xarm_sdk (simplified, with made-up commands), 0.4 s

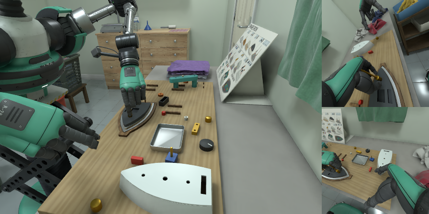R 419 -288 153, -17 57 -80, 98 2 -20, 96, tips 15 -9 124, 23 102 126, 7 103 125, -10 40 66, -21 39 60. L 444 -44 73, -2 -5 -100, -39 92 -4, 13, tips 15 -27 124, 15 -66 126, 7 -43 74, -10 -40 66, -21 -39 59. Base. Camera 669 -532 364, -21 85 -48, 98 21 -4
right.set_servo_cartesian([418.6, -288.0, 153.0, -166.2, -34.3, 83.1])
right.set_gripper_position(850)
right.move_thumb(15.0, -9.1, 124.0)
right.move_index(23.5, 101.6, 125.7)
right.move_middle(6.5, 102.9, 125.5)
right.move_ring(-9.6, 39.9, 66.0)
right.move_little(-21.0, 38.8, 59.7)
left.set_servo_cartesian([444.3, -44.3, 73.2, -177.8, -2.1, -157.1])
left.set_gripper_position(111)
left.move_thumb(15.4, -27.2, 124.2)
left.move_index(14.9, -66.3, 125.5)
left.move_middle(6.6, -43.3, 73.7)
left.move_ring(-10.0, -40.2, 66.1)
left.move_little(-21.4, -39.0, 59.5)
base.move(0.0, 0.0, 0.0)

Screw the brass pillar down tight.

right.set_servo_cartesian([418.4, -287.9, 153.5, -166.3, -34.3, 83.1])
right.move_thumb(15.0, -9.2, 124.2)
right.move_index(23.6, 103.5, 125.7)
right.move_middle(6.5, 103.1, 125.5)
right.move_ring(-9.7, 39.9, 65.5)
right.move_little(-20.8, 38.8, 59.7)
left.set_servo_cartesian([443.3, -43.8, 72.7, -178.1, -2.0, -124.2])
left.move_thumb(15.1, -26.8, 124.3)
left.move_index(14.7, -65.9, 125.5)
left.move_middle(6.6, -43.4, 73.9)
left.move_ring(-10.1, -40.2, 66.0)
left.move_little(-21.2, -39.1, 59.5)
